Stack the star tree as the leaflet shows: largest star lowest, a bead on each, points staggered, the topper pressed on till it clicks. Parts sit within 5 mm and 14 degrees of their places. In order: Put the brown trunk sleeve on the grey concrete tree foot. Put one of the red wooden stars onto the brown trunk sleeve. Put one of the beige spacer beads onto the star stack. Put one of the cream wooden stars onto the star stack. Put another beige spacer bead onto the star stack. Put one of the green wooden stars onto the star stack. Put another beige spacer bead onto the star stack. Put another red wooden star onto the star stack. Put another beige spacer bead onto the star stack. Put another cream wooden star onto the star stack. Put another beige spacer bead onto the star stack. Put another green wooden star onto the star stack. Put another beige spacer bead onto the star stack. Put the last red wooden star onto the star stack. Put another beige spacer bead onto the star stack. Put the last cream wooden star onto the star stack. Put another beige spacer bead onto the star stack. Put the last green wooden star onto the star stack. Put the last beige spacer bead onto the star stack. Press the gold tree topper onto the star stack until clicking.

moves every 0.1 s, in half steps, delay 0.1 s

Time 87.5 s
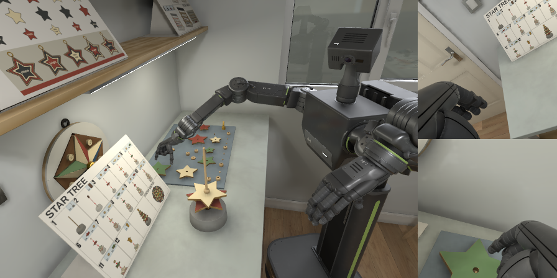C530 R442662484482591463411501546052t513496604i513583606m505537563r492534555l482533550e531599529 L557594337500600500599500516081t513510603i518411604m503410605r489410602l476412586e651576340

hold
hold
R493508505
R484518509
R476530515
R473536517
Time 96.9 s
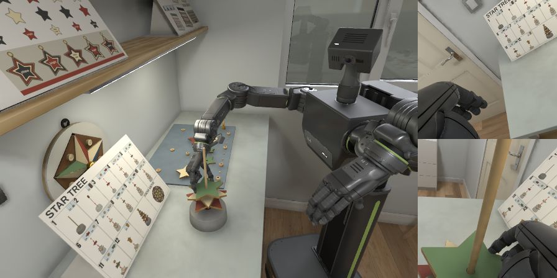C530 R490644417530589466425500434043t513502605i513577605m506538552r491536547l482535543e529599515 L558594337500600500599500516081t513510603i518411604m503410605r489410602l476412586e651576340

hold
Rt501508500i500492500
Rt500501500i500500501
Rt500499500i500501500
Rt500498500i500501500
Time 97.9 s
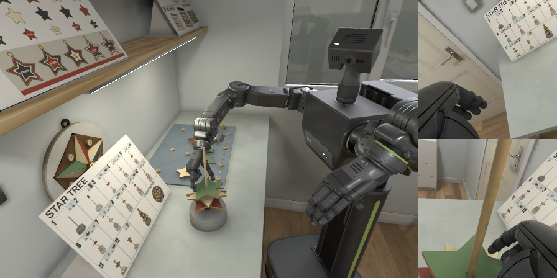C530 R490642417530589466425500434051t512497604i513583605m506537555r491535548l482534544e529598515 L558594337500600500599500516081t513510603i518411604m503410605r489410602l476412586e651576340

Rm500500505r500499505l500499504
Rt500499500m500500504
Rm500499504r500501503
Rr500500502l501500501
Rl501500501
R501496512t500506500i500496500
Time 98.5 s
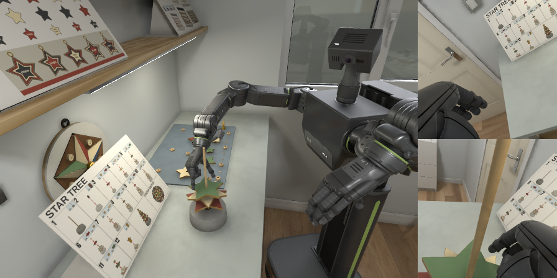C530 R490640417530589466425500434053t512494604i513584605m506536562r492534555l482533549e529597515 L558594337500600500599500516081t513510603i518411604m503410605r489410602l476412586e651576340

R497496530t500512500i500490500l500500501
R493498555t500511500i500490500
R488500578500502500500t500510500i500490500e509502559
R484506598498510499500t500511500i500490500e516498576
R483510613498522499500t500510500i500490500
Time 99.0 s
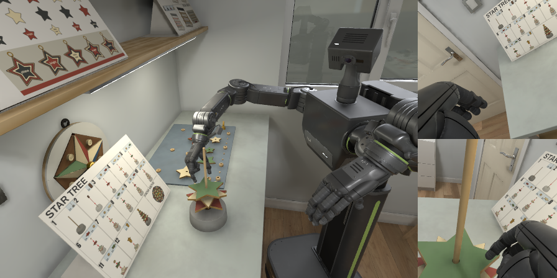C530 R488640429529589465423500436030t512510605i513569606m506536562r492534555l482532550e530597525 L557594337500600500599500516081t513510603i518411604m503410605r489410602l476412586e651576340

R482518622498534499500t500503500i500498500
R483524625498542499500t501508499i501493499m500500498r500500499l500501499
R484528623498546499500t500501500i500498500m499500500r500500501l500501500
R485532621498546499500t500502499i500495499r500500501
R485532621498546499500t500498500i500501500m500500501l500500501
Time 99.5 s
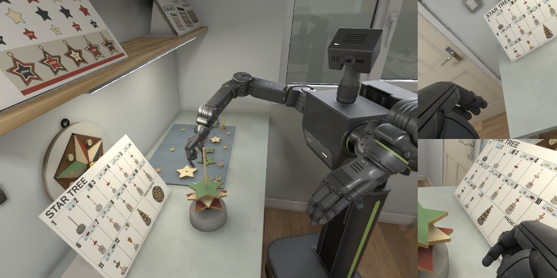C530 R484644452519589458409500458019t513518604i513561606m505536562r492534555l482533550e536595541 L558594337500600500599500516081t513510603i518411604m503410605r489410602l476412586e651576340

R485532621498546499500t500499500i500501500
R483532620497548501500
R484532619497548501500e545514560
R484534619498548499500
R485532617498548499500
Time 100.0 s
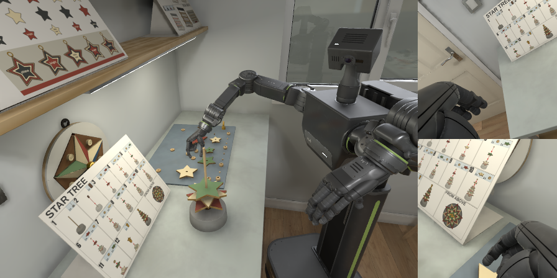C530 R479652479502587451400499495020t513516604i513562605m505536562r492534556l482533550e548598560 L558594337500600500599500516081t513510603i518411604m503410605r489410602l476412586e651576340

R484534619498548499500
R484534619498546499500
R485532617498542499500
R485530612500534500500
R486526599500522500500
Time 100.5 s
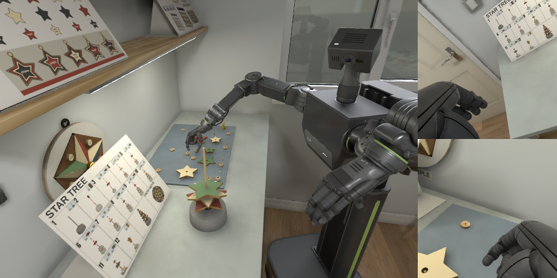C530 R475659504487587452404500527020t513516604i513562605m505536562r492534556l482533550e558604569 L558594337500600500599500516081t513510603i518411604m503410605r489410602l476412586e651576340

R488522582500512500500
R491516559
R495508534
hold
hold
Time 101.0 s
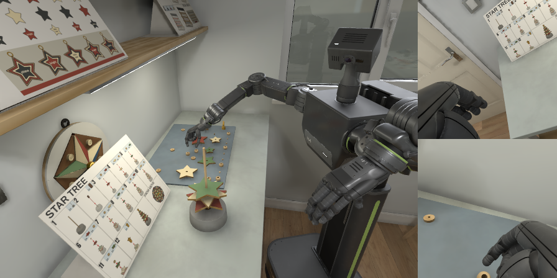C530 R473662516484587452405500532020t513516604i513562605m505536562r492534556l482533550e561605572 L557594337500600500599500516081t513510603i518411604m503410605r489410602l476412586e651576340

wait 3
R503500499
R502500496
Re498496499
hold
hold
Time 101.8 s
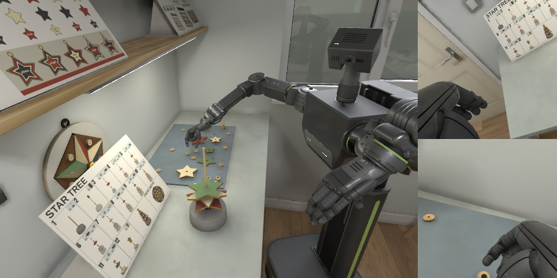C530 R473663516484587453405500532020t513516604i513562605m505536562r492534556l482533550e561605572 L557594337500600500599500516081t513510603i518411604m503410605r489410602l476412586e651576340

hold
hold
R490512506
R476526510
R467542514
R466550513
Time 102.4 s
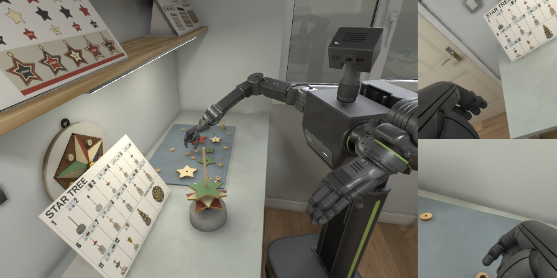C530 R469666517485587452405500532020t513516604i513562605m505536562r492534556l482533550e559606570 L558594337500600500599500516081t513510603i518411604m503410605r489410602l476412586e651576340

R476550510
R487544507
R498528504e489508492
Re492502494
R502502501
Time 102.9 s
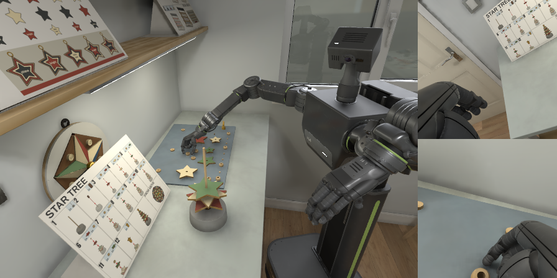C530 R466675518484587452405500532020t513516604i513562605m505536562r492534556l482533550e555608567 L558594337500600500599500516081t513510603i518411604m503410605r489410602l476412586e651576340

hold
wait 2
Rt500505500i500495500
hold
R502500501i500495500
Rt500504500i500495500
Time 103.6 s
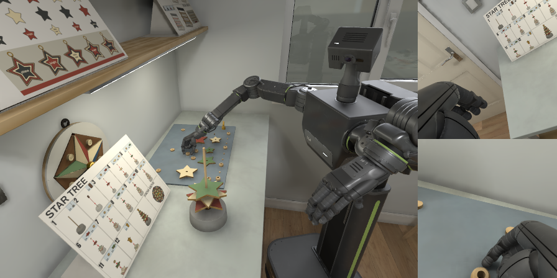C530 R466675518484587453405500532014t513521604i513558605m505536562r492534556l482533550e555608567 L558594337500600500599500516081t513510603i518411604m503410605r489410602l476412586e651576340

Rt500504500i500495500
Rt500504500i500495500
Rt499500500i500498500
Rt500504499i500494498m500500499r500500499l501500499
Rt500509497i501490496m500500497r500500497l501500498
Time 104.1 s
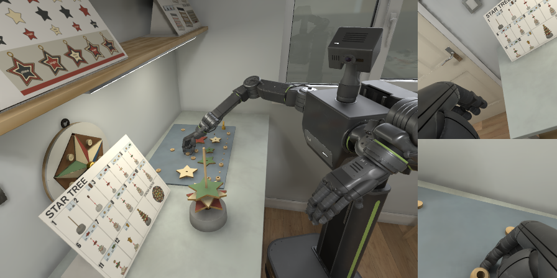C530 R466675518484587453405500532010t513523605i513554606m505536562r492534556l482533550e555608567 L558594337500600500599500516081t513510603i518411604m503410605r489410602l476412586e651576340

Rt501512496i502489496
Rm500500497l500500498
Rt501510498i501492498m500500497r500500498l500500498
R503490499t500506499i500495499r500500498
R503478499t500505499i500496499m500500497r500500498l500500498
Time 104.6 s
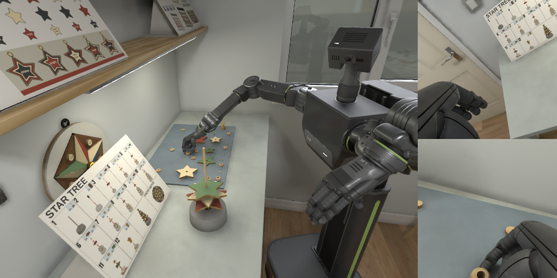C530 R466675518484587453405500532008t513524604i513552605m505537558r492534553l482533548e555608567 L557594337500600500599500516081t513510603i518411604m503410605r489410602l476412586e651576340

R503458499r500500498
R502440496r500501498l500501499
R506424485499498502500
R510412469500494500500
R516408445500488500500
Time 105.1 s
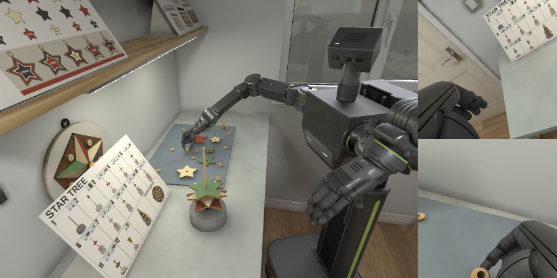C530 R466666517484587452405500532009t513524604i513553605m506537555r492534550l482534545e557605568 L558594337500600500599500516081t513510603i518411604m503410605r489410602l476412586e651576340

R520410424500482500500i501494499m500500501e490462488
R524414408500476500500t500507499i501493498m500501500l500500499
R527418399500472500500t500508498i501491497m500501499r500501499
R529418395500470500500t501509498i502490497m500501498r500501498l500500498
R527418394500470500500t501511497
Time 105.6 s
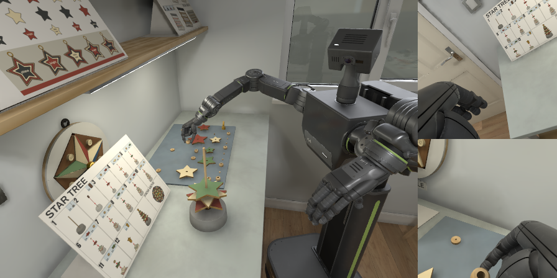C530 R471646499491587451401500517009t513524604i513552605m506537555r492535549l482534545e554596565 L557594337500600500599500516081t513510603i518411604m503410605r489410602l476412586e651576340

R527418394500470500500t501512497i502489497l500501499
R527420394498470499500m500500499r500501499
R530420393498470499500e468460453
R530418393498468499500e467458448
R529418395500468500500
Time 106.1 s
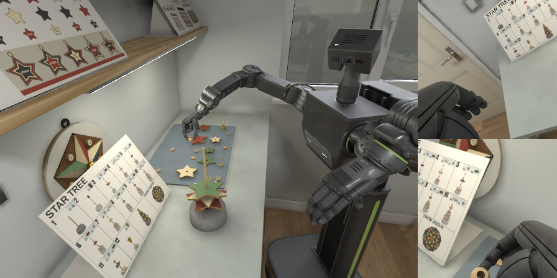C530 R476630478501587450400500497008t513524604i513552605m506538553r492536547l482535543e549590558 L557594337500600500599500516081t513510603i518411604m503410605r489410602l476412586e651576340

R527418394499470502500
R527418394499470502500
R528418393499470502500
R530418393500470500500
R530420393498470499500
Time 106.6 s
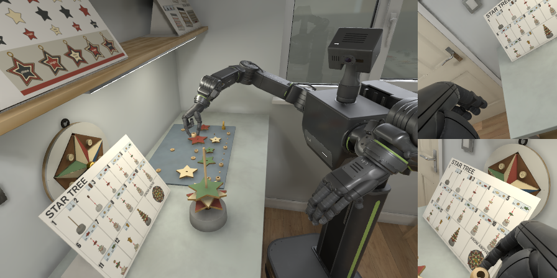C530 R482613456512587452403500475008t513524604i513552605m506538553r492536547l481535543e542582545 L557594337500600500599500516081t513510603i518411604m503410605r489410602l476412586e651576340

R530420393498470499500e476468413
R530422393497472501500t501510497i501490496
R528430397499476502500t501511497i501489496
R528440401499484502500
R527458412499490502500
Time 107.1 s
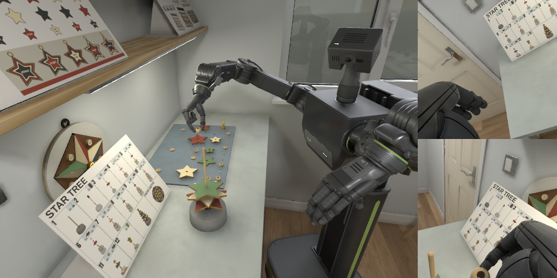C530 R488597432522587456411500455009t513524604i513552605m506538553r492536547l481535543e537576526 L558594337500600500599500516081t513510603i518411604m503410605r489410602l476412586e651576340

R523480424
R518502441
R513524459t501508498i501493498
R508538477498500499500t501505499i501496499m500500501
R505542491m500500502r500499501l501499501
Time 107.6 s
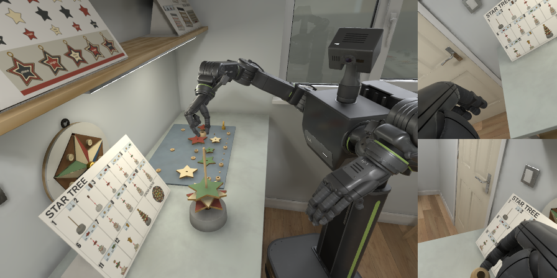C530 R492593416524587457413500451009t513524604i513552605m506538553r492536547l481535543e536574513 L558594337500600500599500516081t513510603i518411604m503410605r489410602l476412586e651576340

R504536497r500499502
Rt500505499l501499502
hold
hold
hold
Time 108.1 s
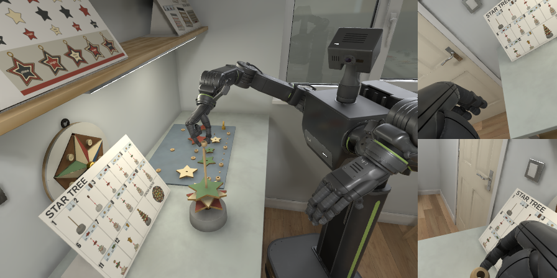C530 R493600415524587456413500451009t513524604i513553605m506538555r492535549l482534545e535576513 L558594337500600500599500516081t513510603i518411604m503410605r489410602l476412586e651576340

Rm500499501
hold
R502498505
R503498506
R503498506
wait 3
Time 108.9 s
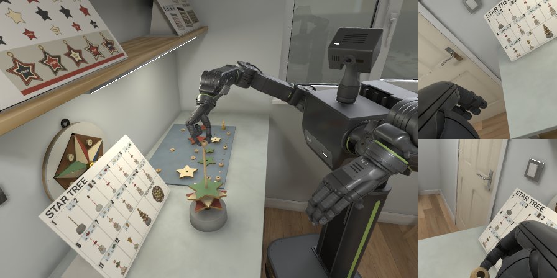C530 R493600415524587456413500451009t513524604i513553605m506537556r492535549l482534545e535576514 L558594337500600500599500516081t513510603i518411604m503410605r489410602l476412586e651576340

R501504503
R499508502
R499512502
R501514503
R501514503
R503514504
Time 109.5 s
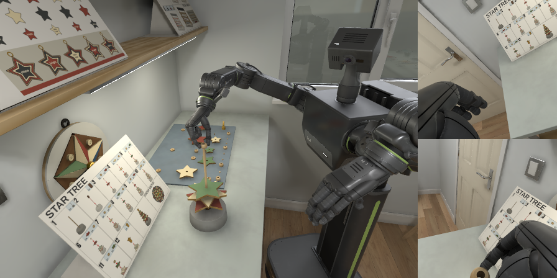C530 R492602415524587456413500451009t513524604i513553605m506537556r492535549l482534545e534577514 L558594337500600500599500516081t513510603i518411604m503410605r489410602l476412586e651576340

R504520502
R504530502e499506502
R501546503
R501562503
R501584503
